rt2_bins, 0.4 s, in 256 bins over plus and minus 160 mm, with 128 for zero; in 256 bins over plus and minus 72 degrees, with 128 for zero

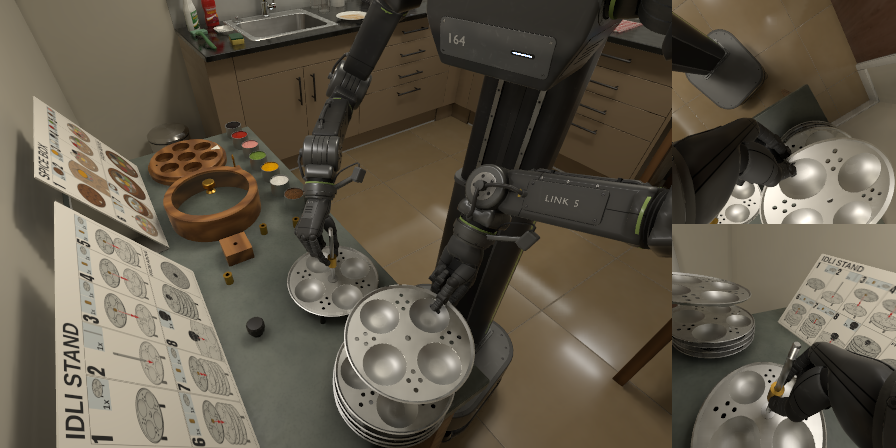R 417 -85 95, -7 40 -91, 98 17 0, 6, tips 12 25 104, 13 51 105, 5 37 56, -8 35 49, -18 34 45. L 391 140 133, 92 -1 -39, 39 -1 92, 0, tips 13 -34 104, 19 -45 105, 4 -43 104, -8 -32 49, -18 -35 43. Base. Camera 746 297 632, -50 -55 -67, -72 69 -2

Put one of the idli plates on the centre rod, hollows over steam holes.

0 128 128 108 128 128 128 255 128 129 128 128 127 128 128 128 126 127 129 126 128 129 127 128 128 128 128 128 128 255 128 128 128 128 128 128 128 128 128 128 128 128 128 128 128 128 128 128
